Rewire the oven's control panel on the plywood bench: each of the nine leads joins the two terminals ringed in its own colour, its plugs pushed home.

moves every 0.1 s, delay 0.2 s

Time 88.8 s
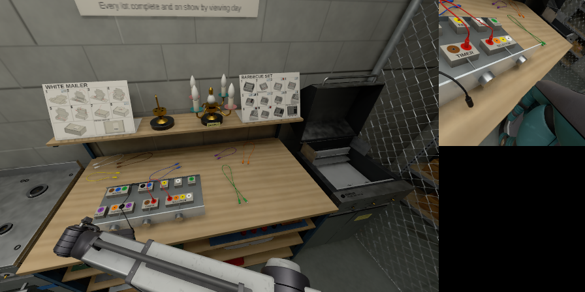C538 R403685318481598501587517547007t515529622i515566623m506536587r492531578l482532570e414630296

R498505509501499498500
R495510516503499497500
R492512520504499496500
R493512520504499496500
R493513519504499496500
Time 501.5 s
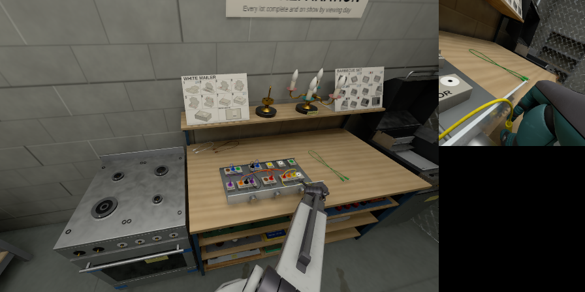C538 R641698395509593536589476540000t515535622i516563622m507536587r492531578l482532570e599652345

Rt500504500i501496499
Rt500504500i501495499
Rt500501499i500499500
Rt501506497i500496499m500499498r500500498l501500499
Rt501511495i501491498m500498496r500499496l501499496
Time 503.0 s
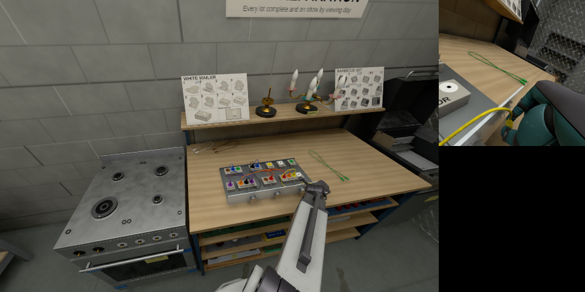C538 R641694395509593536589476540000t515539621i516561622m506533578r492529568l483530559e599648344

Rm501499496l500501499
Rm500499496r500500497
R500493499
R501481496m500500497r500501498l501500500
R501466498
R499453503
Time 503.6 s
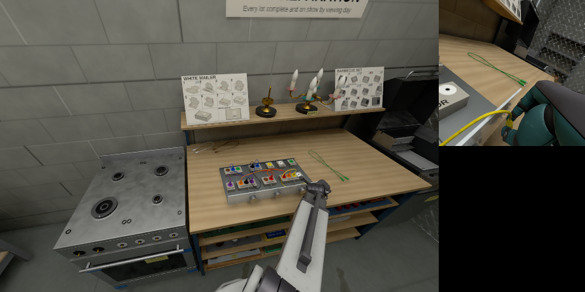C538 R641692394509593536589476540000t515539621i516561622m507532573r492528565l483531557e599648344

R494449512501500500500
R487452523504500501500
R481460533506500503500
R475469539507500504500
R470478541508500505500
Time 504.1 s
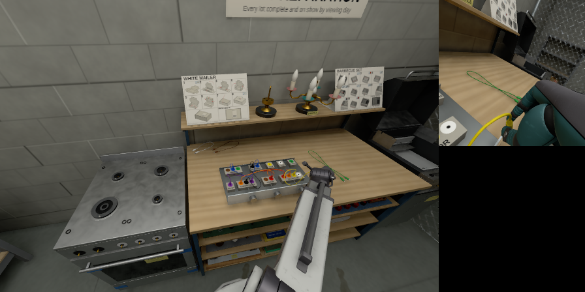C538 R638667401508592539589476539000t515539621i516561622m507532571r492529564l483531556e597629346

R466485542508500507500
R463491542506499508500
R460497541505499508500
R459504538505500509500
R457510535503500509500
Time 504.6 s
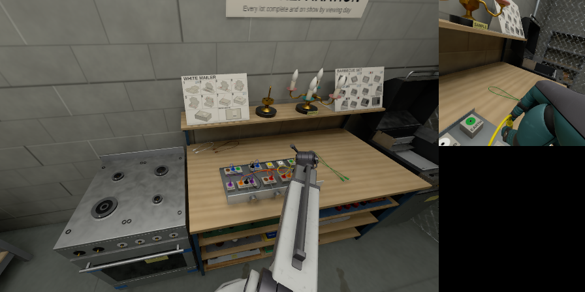C538 R618658425496586550592483536000t515539621i516561622m507532571r492529564l483531556e585621365

R456516532502500509500
R456522528501500509500
R464528521500500508500
R475534514499500506500
R486533507
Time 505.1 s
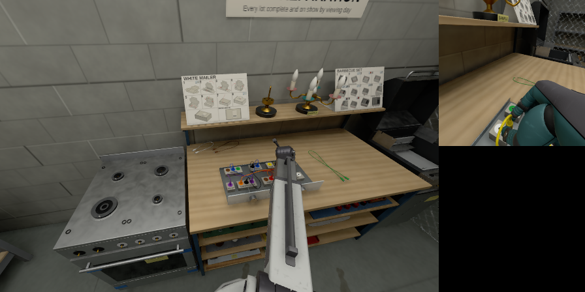C538 R597666440484583553594496535000t515539621i516561622m507532571r492529564l483531556e574625376

R495527503
R499517501
R500507500
Rt502510496m500500499
hold
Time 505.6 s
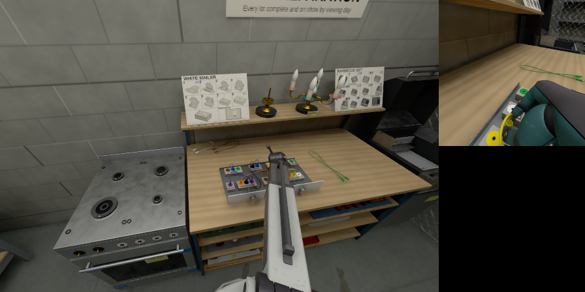C538 R592680442481583553594499535000t515539621i516561622m507532571r492529564l483531556e569637380

hold
R497505508499500501500t503514494i502486496
R495510515i502485496
R494512518499500501500
R494512517t502514494
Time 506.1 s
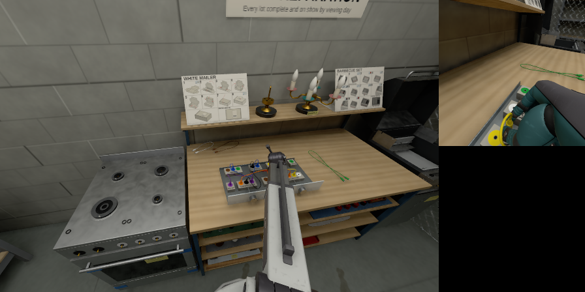C538 R590682445480583552594501535000t516540621i516561622m507532570r492529564l483531556e569638383

R496511511500500501500t501517493i502484495
R499510504
R500508500
R500506500
hold
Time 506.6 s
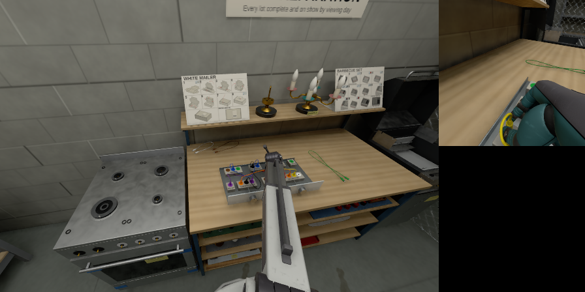C538 R589687449479583552594502535000t515539621i516560622m507532570r492529564l483531556e568643388

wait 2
R500500501t502516494i503485496
hold
Rt502514495i502486496
Ri501487496
Ri501488496
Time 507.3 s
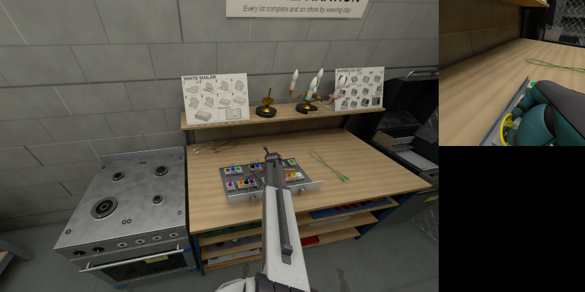C538 R589688450479583552594502535000t515539622i517560622m507532570r492529564l483531556e568643388

Rt502515494i502489497
R500500501500500501500
R501501501499500504500t502514495
R502501501498500508500
R501501501
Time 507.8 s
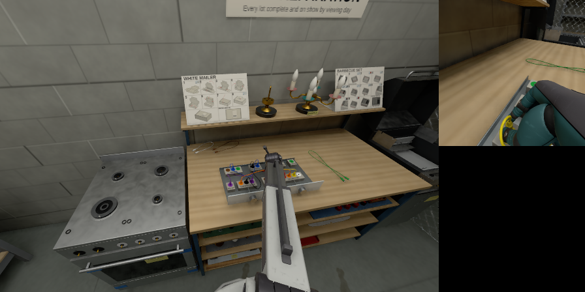C538 R589688450479583552594502535000t514538622i517559622m507532570r492529564l483531556e568643388

R500502501
R499504500
R500504500
R500505501
R500506501
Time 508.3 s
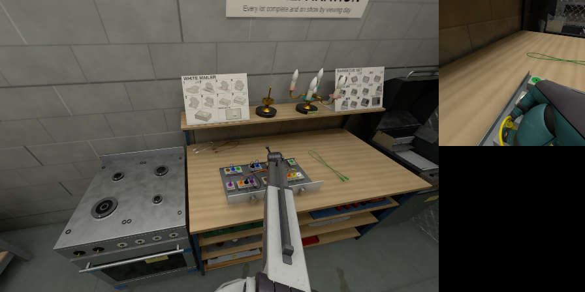C538 R589689450473582550593510535000t514538622i517559622m507532570r492529564l483531556e571643389

hold
hold
hold
hold
R500504501
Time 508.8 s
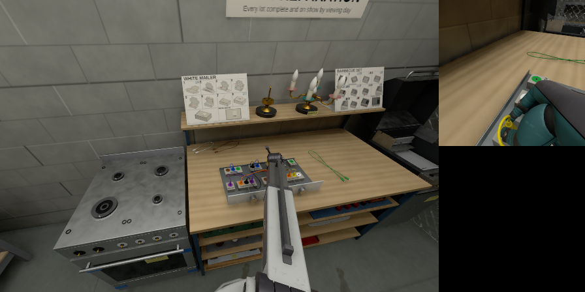C538 R589690450473582550593509535000t515538622i517559622m507532570r492529564l483531556e571644389

R500505501
R500506501
hold
hold
hold
R499504501t500507498i500495499
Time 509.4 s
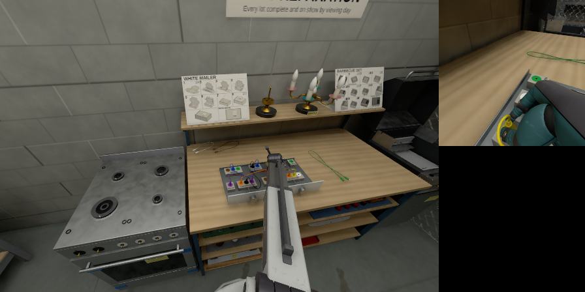C538 R589690450473582551593509535000t516538623i517559622m507532570r492529564l483531556e571644389

R499502501t499500500i500501500r500500499
Rt500499500r500500501
R500501502r499500500
Rt500499499i500501500r500500499
Rr500500499
Rt500496500i499505501
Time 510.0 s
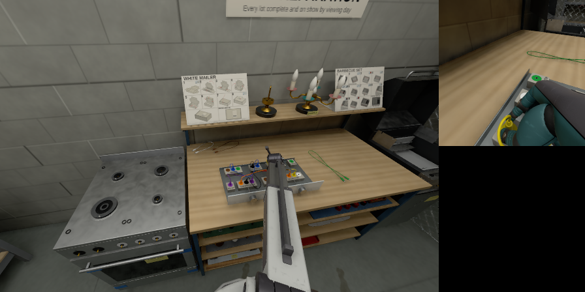C538 R589691450473582550593510535000t515536623i517561622m507532570r492529565l483531557e571644389

Ri500504501
Rt500496500i499502500m500500503r500500502l500500502
Rt500498500i500499500m500502508r499500503
R499500500i499499500m500501507r499501509l499500509
R499498499m499502510l500499508
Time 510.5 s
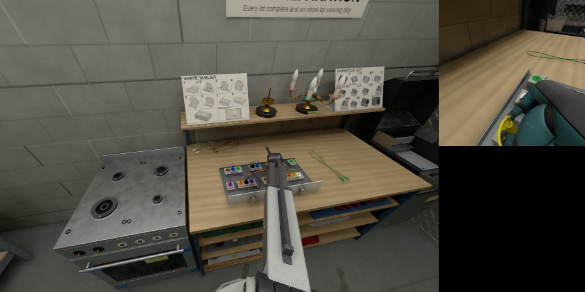C538 R589691450473582550593510535001t515532623i516564623m507532572r493529566l483531557e571644389

R499497498t500501500m499502508l499501509
Rm499502508r499502504
R500499500m500502505r500501503l500502504
Rr500501503
Rl500501502
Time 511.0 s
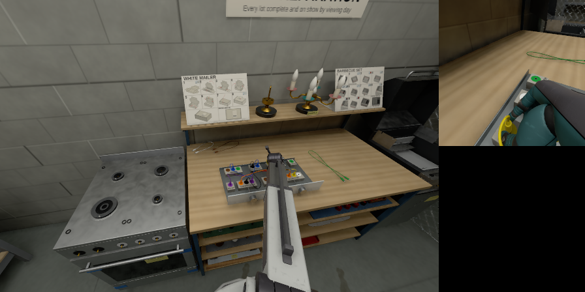C538 R589690449473582550593509535002t515532622i516564622m506535585r491531576l482532568e571643388

Rt500503500i500498500l500500502
Rt500506499i501495499
hold
Rt500505499
Rt500502499i500499500
Rt500506497i500495499m500499498r500499497l501500499
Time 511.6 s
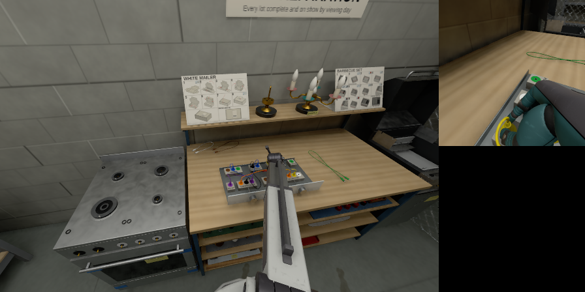C538 R589690449473582550593510535000t515536622i516561622m506536587r492531578l482532570e571643388

Rt501510496i501490498m500498496r500499496l502499496
Rt501511496i502489497m500498496
Rt501511496i502488497m500498496r500499496l502499496
Rt501512496m500498496r500499496l501499496
Rm500498496r500499496l501499496
Rm500499496r500499496l501499496
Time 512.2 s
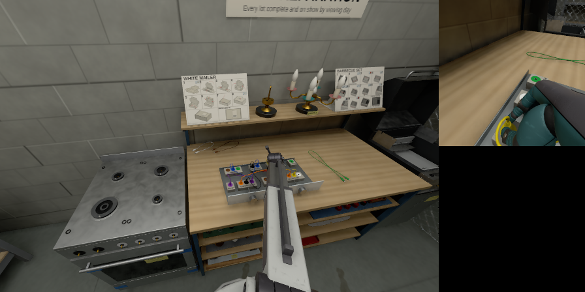C538 R589690449473582550593509535000t515538621i516560622m506534582r492530574l483531565e571643388

Rm500499496r500499496l501500497
R499500500t502516494i502486496m500499496r500499496
R498501500502500497500t504526487i504475490m500499496r500499496
R497501499503500494500t505533482i506467485m501499496r500500496l500501499
R497501499502500495500t505533481i506467484r500500496l500501499
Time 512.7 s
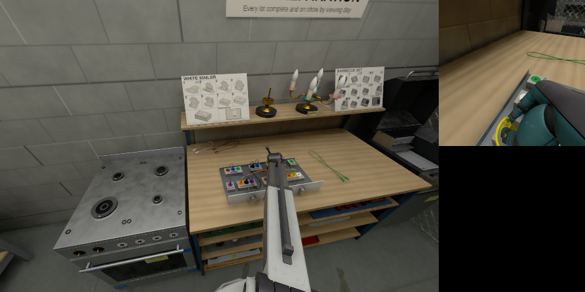C538 R589690449473582551593509535000t515538622i516559622m506532577r492529569l484530560e570644387

Rt506533481i506466483m500500497l500501499
Rm500500497r500500497l500500499
Rr500500497
hold
Rm500501498r500500497
hold
R500502501
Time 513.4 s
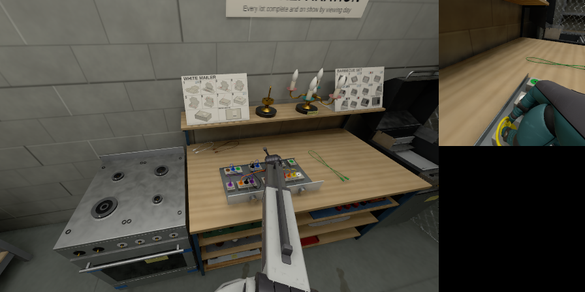C538 R588690449478582553594503535000t514539621i516559622m507532571r492528565l483531557e568645386

R500504501
R500506500
R500507500
R500509501
R500510502
R500510502
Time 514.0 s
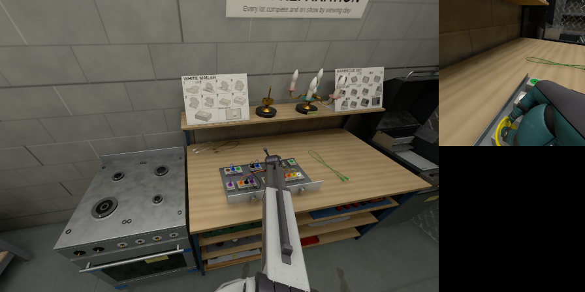C538 R589690449478582553594502535000t515539621i517559622m507533570r492528564l483531557e569646387

hold
hold
R500510502
R500512502
R500513502
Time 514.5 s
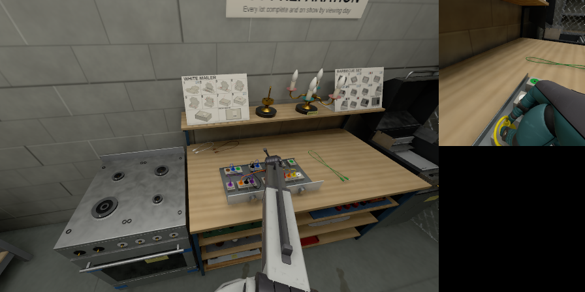C538 R589691449478582554594502535000t517538622i517558622m507533570r492528564l483531557e569647387

R499512502
hold
hold
hold
R499506502t501528485i506468486m500500501r499501500l500500501
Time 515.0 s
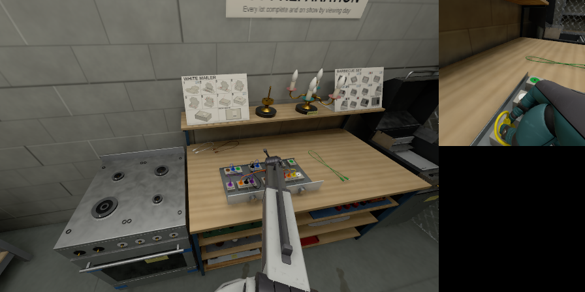C538 R589692449478582554594502535000t519540621i516560622m507533570r492528564l483531557e569648387

R499504502t499514493i503482494m500501507r499500503l501499504
R499503502t497496500i500499500m500501513r499502510l500501508
R499501502t496490501i499505500m499503511r499501508l500502512
Rt496489502m499503509
Rt497491502i499504501m499503506r500501503
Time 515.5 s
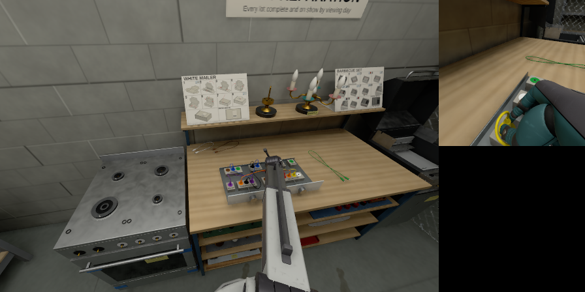C538 R589692449478582553594502535000t518539620i516561622m507533576r492529568l483530560e569647387

Rt499496500r500501503l500501503
Rt500499500i500501500r500501503
Ri500499500l500501502
hold
hold
R503488493t500498500i500502500
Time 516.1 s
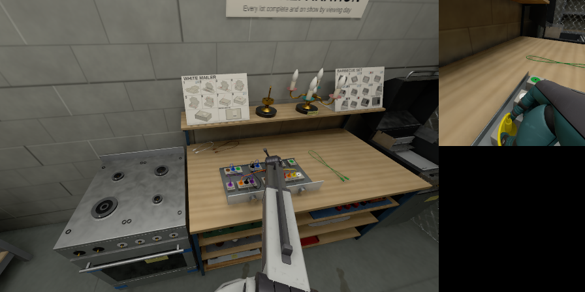C538 R589692449478582553594503535006t515530622i515565623m506537587r491531578l482533570e569647387

R505474486i500502500
R503458487500499499500
R497449496499496497500
R483451512498490492500
R467460525497483487500
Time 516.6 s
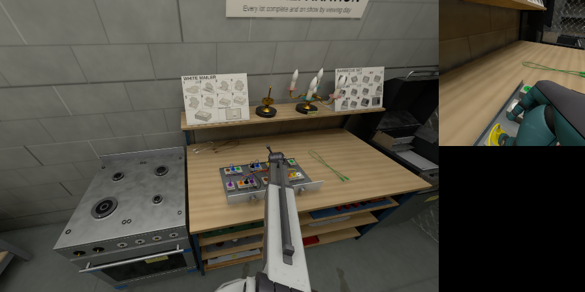C538 R590675444478583552593501537009t515528622i515567623m506537587r491531578l482533570e570633382

R455473532497478483500
R449484533496476481500
R446495531495476481500
R444504528494475481500
R444515524493475481500
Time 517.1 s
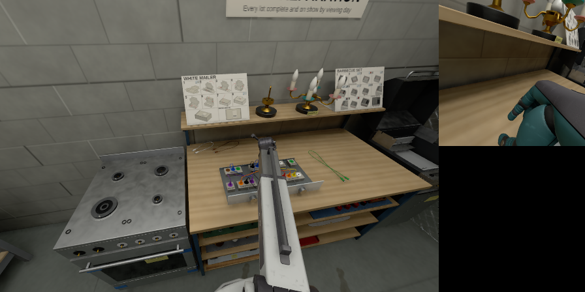C538 R570662457486591540572481567009t515528622i515567623m506537587r491531578l482533570e558623391

R446523519492477481500
R452528513493480484500
R460530508494483487500
R472526504495488491500
R483519502496492495500
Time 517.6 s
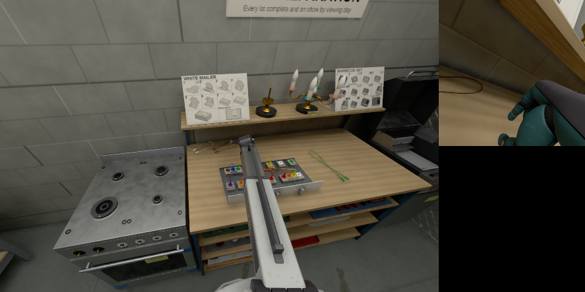C538 R541674467506597524528475593009t515528622i515567623m506537587r491531578l482533570e534631403

R492510501498496498500
hold
R500501500
R501500500500500500500
B501499500
B504491500
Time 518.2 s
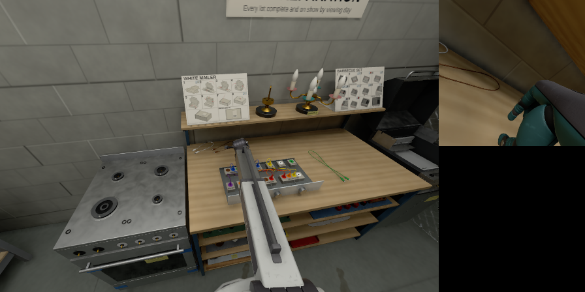C538 R537680467510597522519477595009t515528622i515567623m506537587r491531578l482533570e531634405

B509477500
B515464499
B518457499
B518459500
R498500500 B514468500
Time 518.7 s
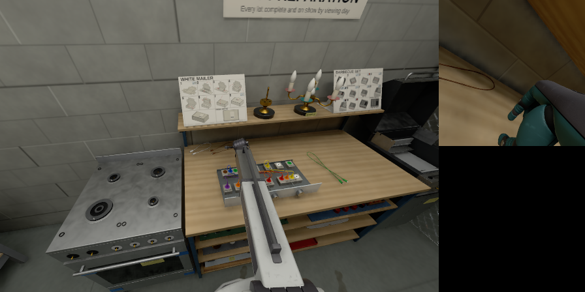C538 R543679471510597522520477595009t515528622i515567623m506537587r491531578l482533570e539635411

B507483500
hold
hold
hold
hold
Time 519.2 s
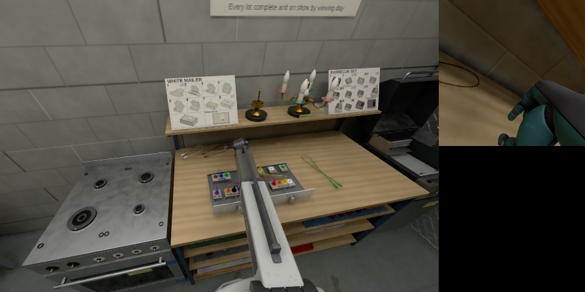C539 R533683463510597522519477595009t515528622i515567623m506537587r491531578l482533570e526638400

hold
hold
hold
R489500490499495496500
R475501481498489491500
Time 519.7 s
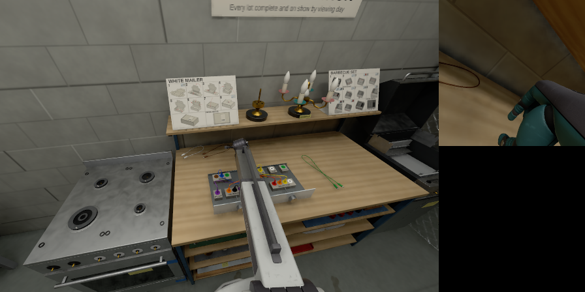C538 R534683464510597522520477595009t515528622i515567623m506537587r491531578l482533570e528638401

R460502478498482485500
R450503481498476481500
R443505491498474479500
R441506503498474479500
R440506514498475480500
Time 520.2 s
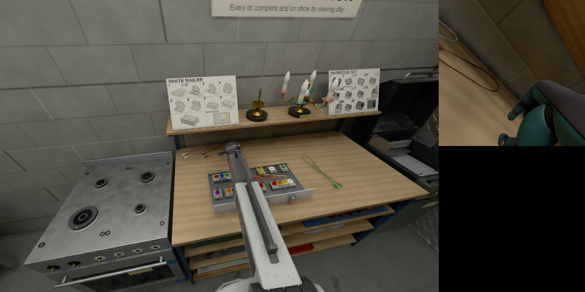C538 R516683455527593525485479597009t515528622i515567623m506537587r491531578l482533570e511639392

R440506521499476481500
R441506527500478482500
R444507531501481484500
R452509531501485488500
R462512527501488491500
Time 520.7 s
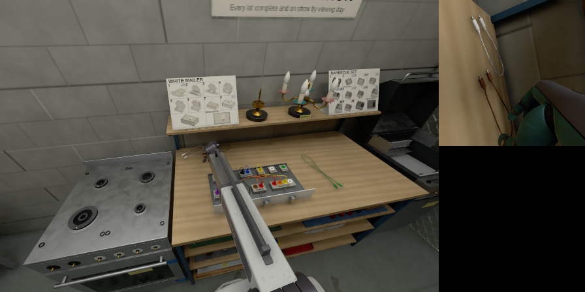C538 R485686465546580539440495580009t515528622i515567623m506537587r491531578l482533570e486643403

R478516517501493495500
R492519508501497499500
R499513502
hold
R501500500
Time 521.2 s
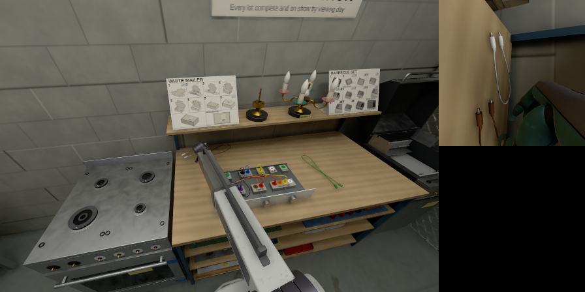C538 R471693474549573547429502570009t515528622i515567623m506537587r491531578l482533570e477649410

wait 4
R502499500
hold
hold
hold
R498505505500495500500t501498500i500503500
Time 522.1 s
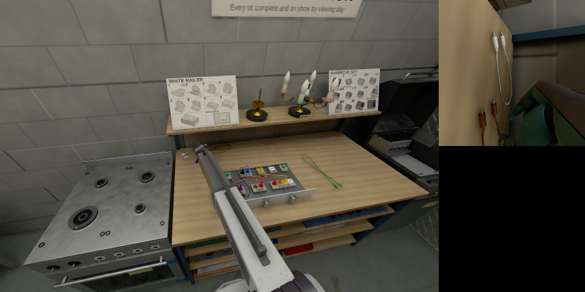C538 R471694474548574548429501570009t515528622i515567623m506537587r491531578l482533570e477650410

R496511510499490500500
R496513512499488500500t500498500
R496513512500488500500
R495512512500488500500
R495512511500488500500
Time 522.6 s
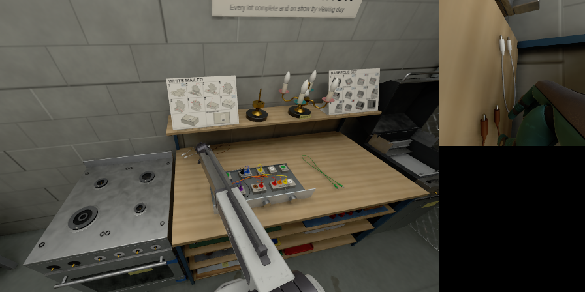C538 R469699479540574554418502558012t515526622i515569623m506537587r491531578l482533570e481654415

R498511507500492501500
R500510502
R501509500499500500500
R501507500
R501505500500500500500
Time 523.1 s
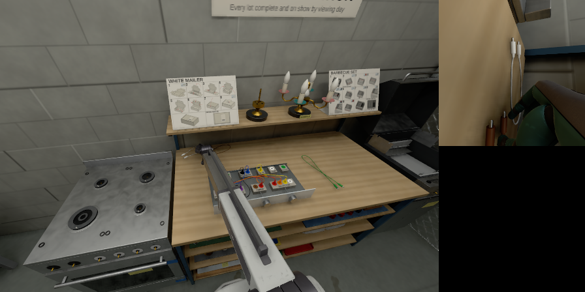C538 R467705482533574558412501548012t515526622i515569623m506537587r491531578l482533570e483659419

R500504500
Rt502509498i501495500m500499499r500500499l501500500
Rt503519494i503484497m501498496r500499496l501499497
R501503501t504528489i504474493
Rt502516494i503479495m500498496r500499496l502499496
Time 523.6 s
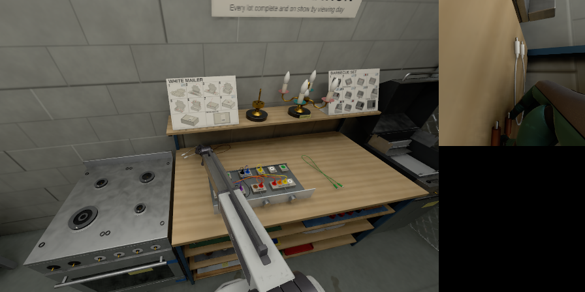C538 R470704486534574558413501549004t515532620i515567623m506536586r491531578l482532569e485658422

Rt500503500i501493498m500498496r500499496l502500496
Rt501501501i501494499m500498496r500499496l502500496
Rt501505499i501491498m500499496r500499496l501499496
R502502501t502506498m500499496r500499496l500499496
R502501501t501509497i502487497m500499496r500499496l500499496
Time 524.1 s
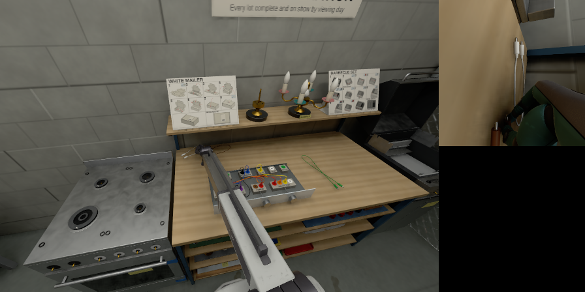C538 R467706482533574559412501548000t515539619i516562622m507533580r492530573l484532563e483660419

R502498501t501509497m500499496r500499496
R501495501t501510497i502486496m500499496r500499496l501500497
R501493501t502513496i502485496m500499496r500500496
R501491500t501510498i501492498m500500496r500500496l500501498
R501493500t501507499i500496499l500501500
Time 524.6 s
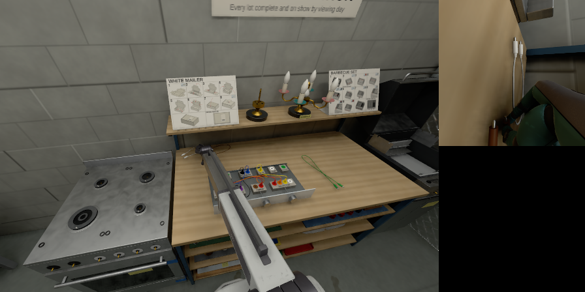C538 R467704482534574558412502548000t515539620i516560622m507532573r492528567l484530557e483659419

Rr500501498
Rt502508497m500501500r500501498l500500502
Rt502509497i501494498
hold
R498496494
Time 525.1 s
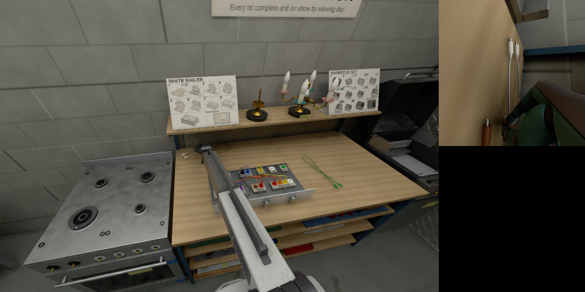C538 R467703482534574558412502548000t516540621i516561622m507533571r492529565l483531557e483657419

R495491486501499500500
R489490474500498501500
R484493462499497501500t500507498m500500501r500500499l501500502
R481496456496498501500
R481497455494501501500t500507497i501492499
